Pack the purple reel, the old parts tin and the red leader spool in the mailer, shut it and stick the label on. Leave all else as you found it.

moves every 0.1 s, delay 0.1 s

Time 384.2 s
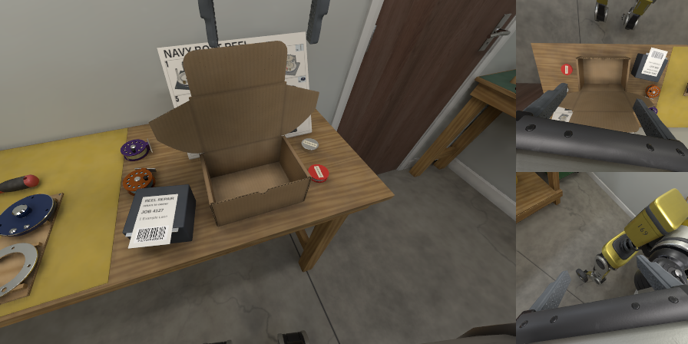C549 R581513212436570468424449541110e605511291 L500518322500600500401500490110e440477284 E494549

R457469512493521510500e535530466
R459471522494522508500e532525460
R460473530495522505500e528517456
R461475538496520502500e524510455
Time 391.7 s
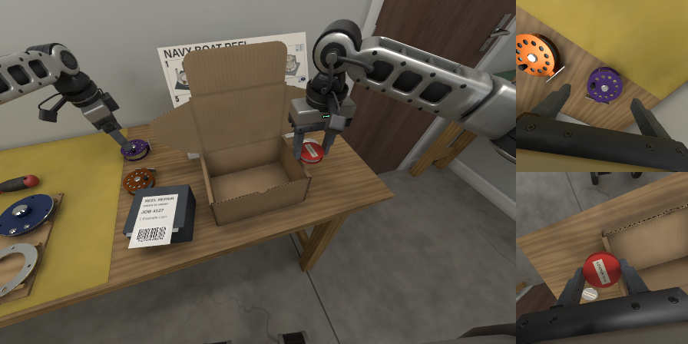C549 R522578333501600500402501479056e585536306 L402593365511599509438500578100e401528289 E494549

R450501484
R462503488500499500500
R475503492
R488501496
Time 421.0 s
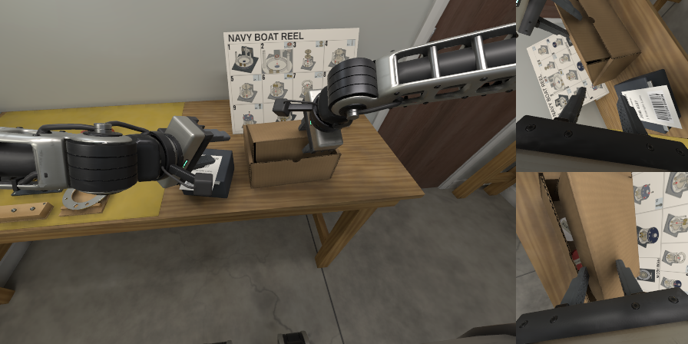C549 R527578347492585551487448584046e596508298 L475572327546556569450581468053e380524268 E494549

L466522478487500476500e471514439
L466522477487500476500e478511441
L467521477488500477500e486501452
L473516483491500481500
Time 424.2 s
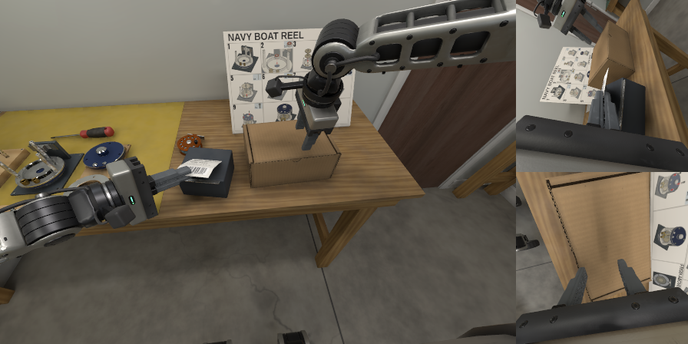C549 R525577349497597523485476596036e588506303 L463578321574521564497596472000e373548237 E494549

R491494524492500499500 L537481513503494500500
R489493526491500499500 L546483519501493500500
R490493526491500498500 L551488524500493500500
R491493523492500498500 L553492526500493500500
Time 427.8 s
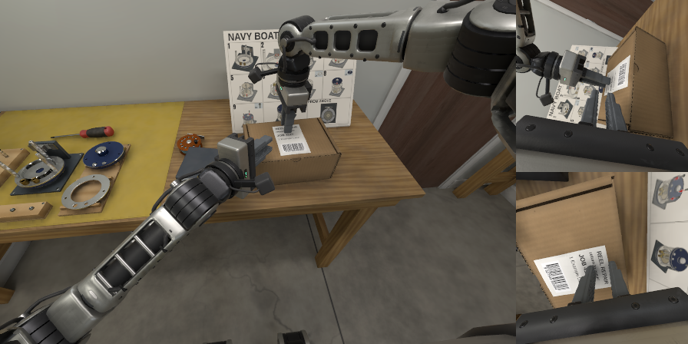C549 R518582365500600502485498599023e567514311 L500569337555517581504597477013e415589253 E494549

R504496475 L470481500e470484502
R505501469 L481488501e481489501
R504506476 L491494501e491494500
R502511488 Le497498500
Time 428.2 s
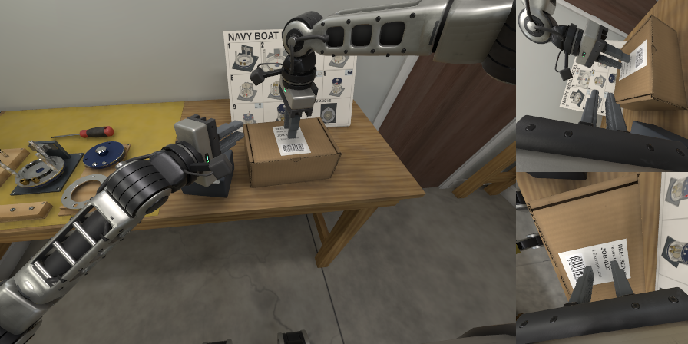C549 R520581354500600502485498599030e575511309 L488562337556517581504597477013e406584253 E494549

R501514497
R501513500500500500500 L500500500
R500508500
hold
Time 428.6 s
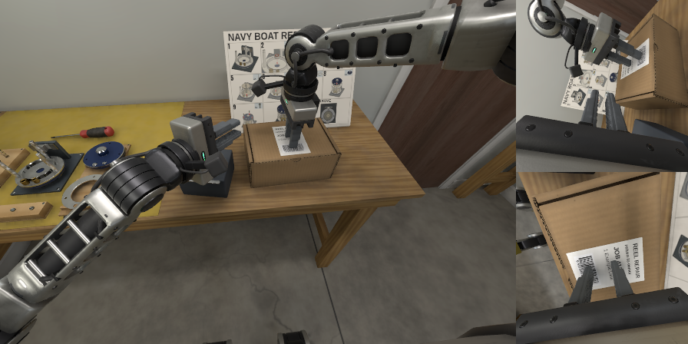C549 R520584353500600503485497599030e576512309 L488561337556517581504597478013e405584254 E494549

hold
hold
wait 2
L500501502
hold
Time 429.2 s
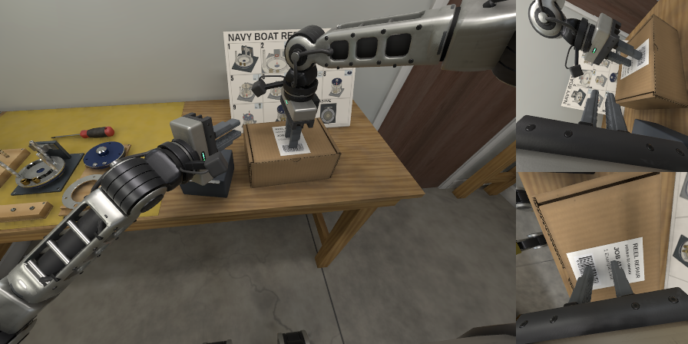C549 R520584353500600502485498599030e576512309 L488561337555517582504597477013e406584254 E494549

hold
hold
R500495500 L498496498500500500530
R502481499500500500510 L496492495500500500540
R507467497 L495490493500500500540
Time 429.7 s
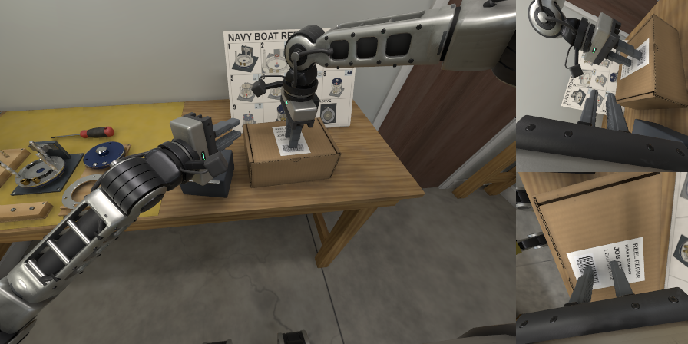C549 R520584352500600502485498599030e576512309 L488561337555517581504597477031e405584253 E494549

R515463492501500500522 L496491492500500500518
R527463486 L498494495
R535465482500500500510e534481478
R531472484
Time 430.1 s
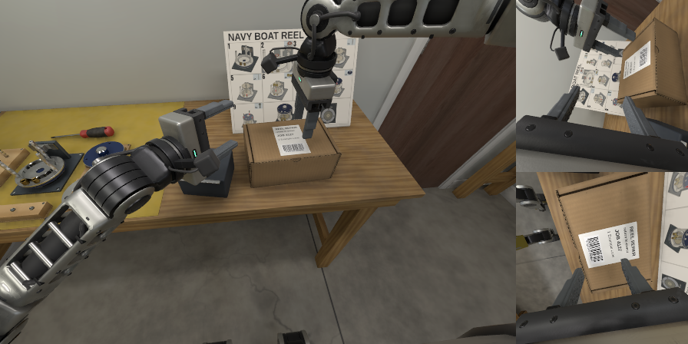C549 R527569349500600503485497599062e584505304 L486557334555517582504597477072e404583253 E494549

R521481488
R511491494 L499501501
hold
hold
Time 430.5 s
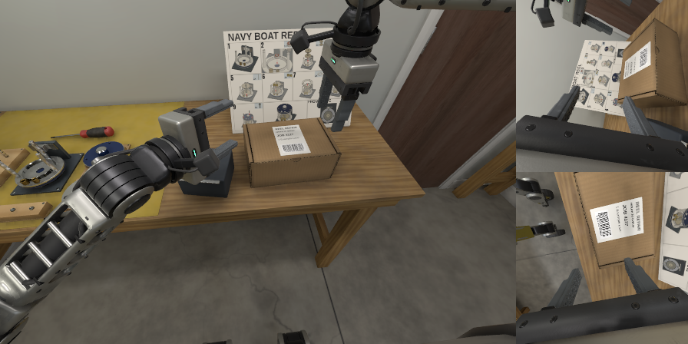C549 R536560344499600503485497599072e593501298 L486557334555517581504597477072e403583253 E494549

hold
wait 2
R500500501 L500500499
hold
hold
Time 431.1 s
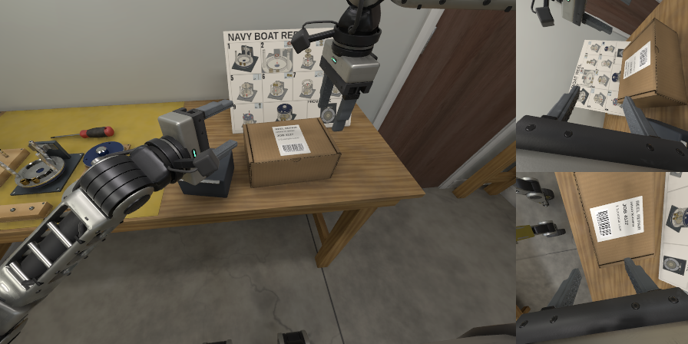C549 R537560344500600503485497599072e593501298 L486557334555517582504597477072e403583253 E494549

hold
hold
hold
hold
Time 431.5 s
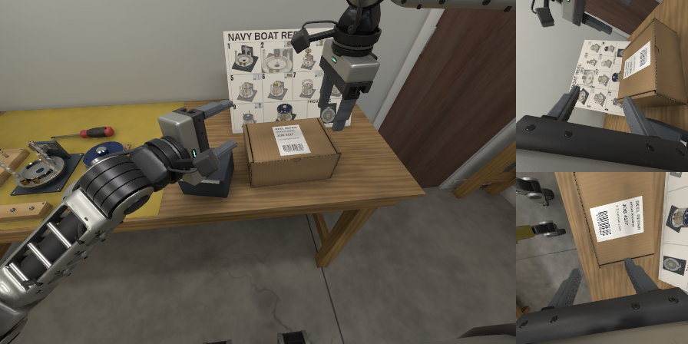C549 R537560344500600503485497599072e593501298 L486557334555517582504597477072e403583253 E494549

hold
hold
hold
hold
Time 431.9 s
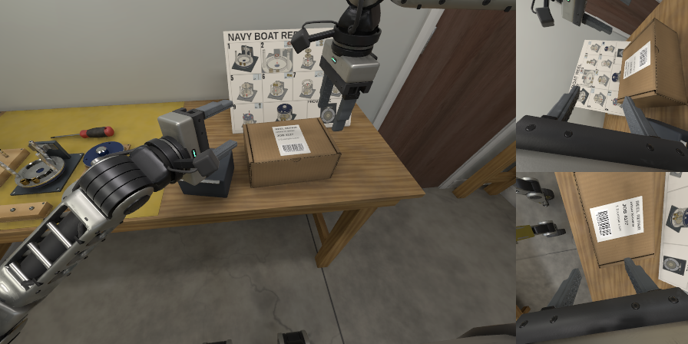C549 R537560344500600503485497599072e593501298 L486557334555517582504597477072e403583253 E494549

done
